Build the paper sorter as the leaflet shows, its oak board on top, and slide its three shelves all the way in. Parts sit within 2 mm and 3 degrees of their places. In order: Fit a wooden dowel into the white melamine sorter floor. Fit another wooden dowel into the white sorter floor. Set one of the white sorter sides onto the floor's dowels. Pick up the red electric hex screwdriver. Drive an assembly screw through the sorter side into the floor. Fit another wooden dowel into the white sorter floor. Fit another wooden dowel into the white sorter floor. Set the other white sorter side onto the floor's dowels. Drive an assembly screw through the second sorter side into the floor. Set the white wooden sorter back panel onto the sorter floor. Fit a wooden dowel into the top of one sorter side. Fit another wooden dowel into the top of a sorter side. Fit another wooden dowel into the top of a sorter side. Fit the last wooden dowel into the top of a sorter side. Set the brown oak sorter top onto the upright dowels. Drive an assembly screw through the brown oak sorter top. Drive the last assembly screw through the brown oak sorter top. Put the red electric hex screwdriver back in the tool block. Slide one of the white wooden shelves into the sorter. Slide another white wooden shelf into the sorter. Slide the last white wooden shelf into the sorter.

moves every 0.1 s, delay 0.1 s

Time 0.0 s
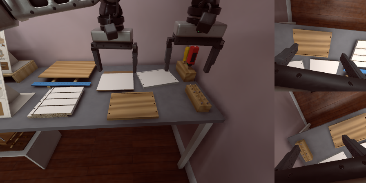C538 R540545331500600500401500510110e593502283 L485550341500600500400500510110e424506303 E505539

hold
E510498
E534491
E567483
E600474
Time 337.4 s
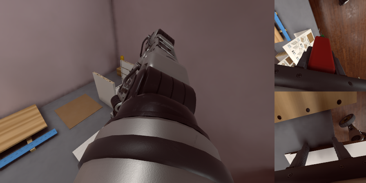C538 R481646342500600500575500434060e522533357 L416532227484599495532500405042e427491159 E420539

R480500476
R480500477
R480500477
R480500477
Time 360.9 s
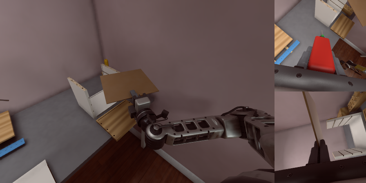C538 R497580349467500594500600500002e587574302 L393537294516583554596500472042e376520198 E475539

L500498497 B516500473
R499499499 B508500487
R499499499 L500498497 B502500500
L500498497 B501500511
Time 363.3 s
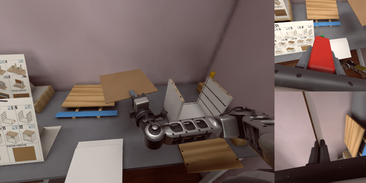C538 R496579349467500594500600500002e585575303 L392536293516582554596500472042e376520197 E475539

B506500543
R502499500 L501498500 B505500534
B504500525
R501500500 L501499501 B503500516
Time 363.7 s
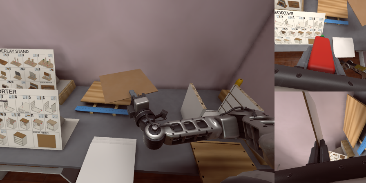C538 R496579349467500594500600500002e586575303 L392536293516582554596500472042e376520197 E475539

R502500500 B501500508
hold
hold
hold
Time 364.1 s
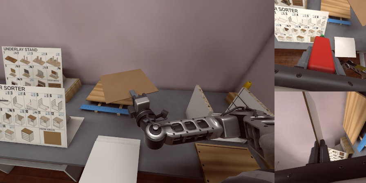C538 R496580349467500594500600500002e586574303 L392536293516582554596500472042e376520197 E475539

hold
R499499500502498499500
R497497500504496496500
R493493502508493492500
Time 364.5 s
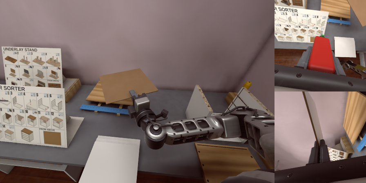C538 R496579349465499594502600502002e587574303 L392536293516582554596500472042e376520197 E475539

R487489505512489489500
R480486508515486486500
R475485509517485483500
R472485509519485481500
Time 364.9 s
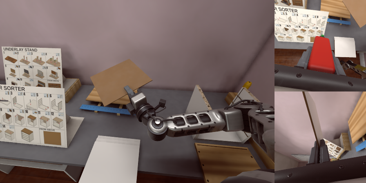C538 R489575352448491585518596521002e589569305 L392536293516582554596500472042e376520197 E475539

R471487509519486481500
R472488510519486481500
R472490510519487480500e492483514
R475492511520488480500e491480515
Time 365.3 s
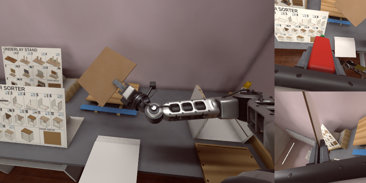C538 R477569357428488569537577552002e587563310 L392536293516582554596500472042e376520197 E475539

R478494511519488480500e491481513
R482495513519489479500
R485497515519490479500
R490498517519490478500
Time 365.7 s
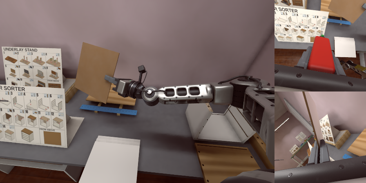C538 R468567362415496552545545577002e584555316 L392537293516582554596500472042e376520197 E475539

R495500519518491478500
R501500522517492478500
R506501524517492477500
R514500527516492476500
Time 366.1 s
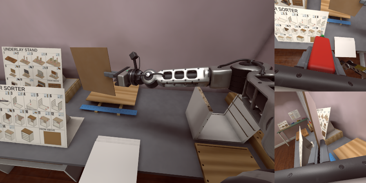C538 R466568371410515541543508590002e581544320 L392537293516582554596500472042e376520197 E475539

R522500529515493475500
R531498532515494475500
R538496533514495475500
R547495533511497475500
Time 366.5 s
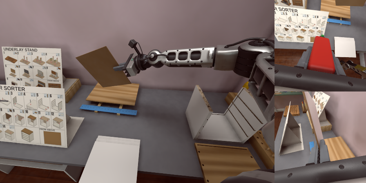C538 R477568384417541538528473592002e580531322 L392537293516582554596500472042e376520197 E475539

R553493531509498475500
R558491528507498476500
R561489524506499478500
R563487519504500480500
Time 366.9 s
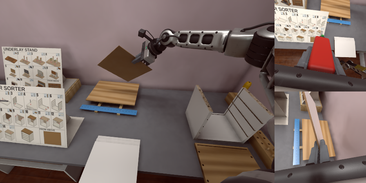C538 R501565396435564541511455589002e583522320 L392537293516582554596500472042e376520197 E475539

R563485515501501481500
R564485510499502482500e510486491
R565485506499503484500e511486491
R565484501498503485500
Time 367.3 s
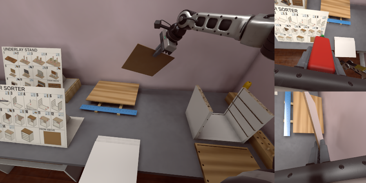C538 R529558401457580542499453588002e587517316 L392537293516582554596500472042e376520197 E475539

R565484498496503486500
R565484494495504487500
R564484489494504488500
R563484484493505489500
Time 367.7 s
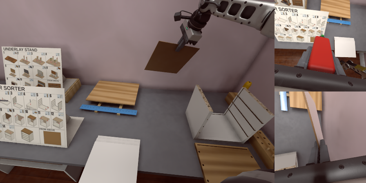C538 R558551399477589538495460591002e593513312 L392536293516582554596500472042e376520197 E475539

R562484481492505490500
R561485477491506491500
R559486474490506492500
R559488471488507494500e506493491
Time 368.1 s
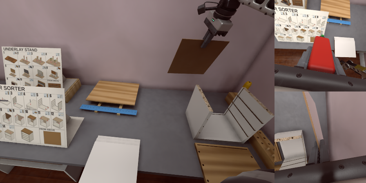C538 R584544390492596527498473596002e598511307 L392536293516582554596500472042e376520197 E475539

R556489469487507495500
R549491469487506497500
R540496472488506499500
R526500480491505500500
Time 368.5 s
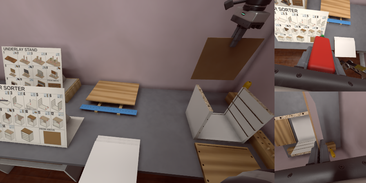C538 R607540376499600508506492599002e600509304 L392536293516582554596500472042e376520198 E475539

R514503489494503499500
R505503496496502499500
hold
hold
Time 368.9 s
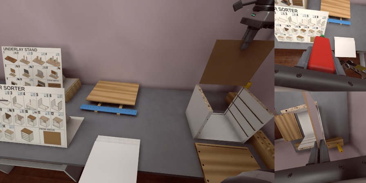C538 R612541372500600500511500599002e599509305 L392536293516582554596500472042e376520197 E475539

hold
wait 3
R501500499
hold
hold
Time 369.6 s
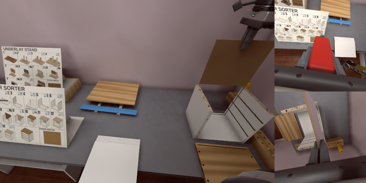C538 R612541372500600500511500599002e599509305 L392536293516582554596500472042e376520197 E475539

hold
R500500499499499498500
R500502498499499497500
R499504498499500497500
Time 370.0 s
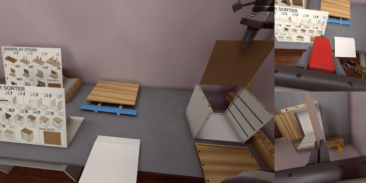C538 R612541372502600499510501600002e599509305 L392536293516582554596500472042e376520197 E475539

R498505499500500498500
R497505500
R498503500
R498502500500500500500
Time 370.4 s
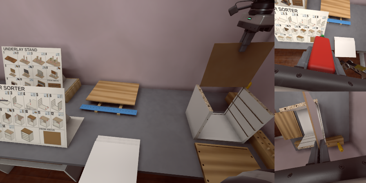C538 R612544371504600499510501600002e601510304 L392536293516582554596500472042e376520197 E475539

R497501501
R497500502
R498499503
R498499501
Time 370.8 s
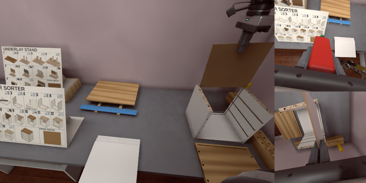C538 R611544372506600498510501600002e600510304 L392536293516582554596500472042e376520198 E475539

R498499498
R498500496
R499500495
R498500498
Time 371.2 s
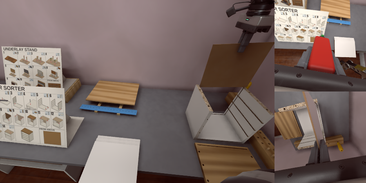C538 R611544371506600499510500599002e601510303 L392536293516582554596500472042e376520198 E475539

R498500501
R498501502500500503500
R498501501500500504500
R499501501
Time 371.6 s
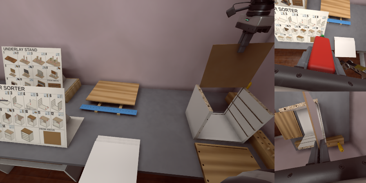C538 R611544371505600499510501599002e601510303 L392536293516582554596500472042e376520197 E475539

R500500501501500503500
R500500501501499503500
R499500501
R499500500
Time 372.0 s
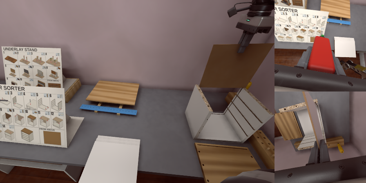C538 R611545372503600499509501600002e601510304 L392536293516582554596500472042e376520197 E475539

R498500499500502502500
R499500498500503503500
R499500498
R498500500
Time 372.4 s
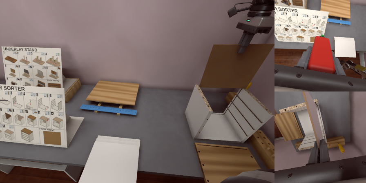C538 R611545371503600499511501599002e601511303 L392536293516582554596500472042e376520197 E475539

R498500501501498502500
R499500502501497502500
R500500502500498502500
R500501500500500502500
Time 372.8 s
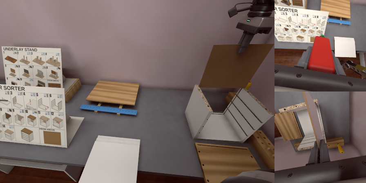C538 R611545372502600499509501600002e601511303 L392536293516582554596500472042e376520197 E475539

R500501498500502502500
R502502498500502503500
R503503499500501503500
hold
